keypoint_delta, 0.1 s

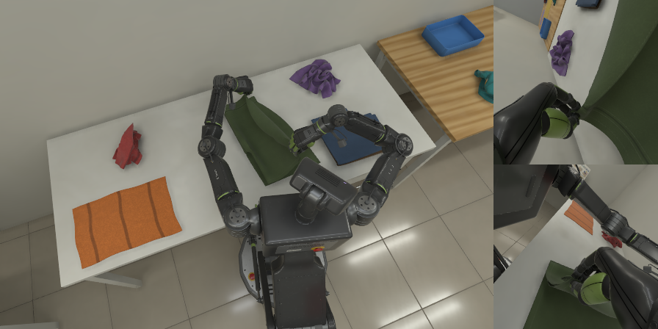R 191 1097 575, -14 99 -7, -95 -15 -28, 0, tips 15 47 121, 18 61 125, 3 59 125, -13 54 122, -27 55 109. L -39 1176 948, -11 91 41, -97 0 -25, 0, tips 15 -53 118, 24 -60 127, 4 -50 123, -12 -51 122, -27 -52 109. Base. Camera 2066, -2 90 43, 100 2 0

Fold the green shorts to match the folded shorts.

R522519509493499496493498496t505530482i502475489m502490495r500500500l500500500 L507509503497499499497499499t502496499i497515495m500500500l500500500 B500500500
